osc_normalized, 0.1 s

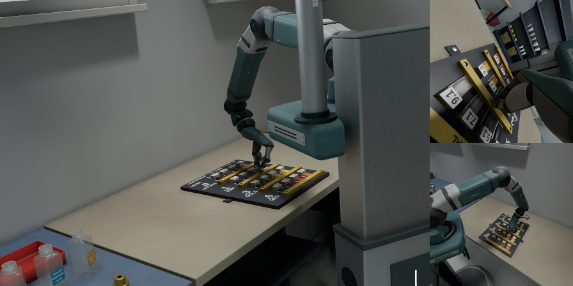R 489 70 44, -20 28 -94, -84 -54 2, 0, tips 15 41 124, 17 51 126, 6 44 72. Base. Camera -978 708 582, 92 -31 -26, -34 -93 -11

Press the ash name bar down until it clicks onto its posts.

[0.000, 0.000, -0.018, 0.000, 0.000, 0.000, 1.00, 0.000, 0.000, 0.000, 0.000, 0.000, 0.000, 0.000, 0.000, -0.011, 0.000, 0.000, 0.000]
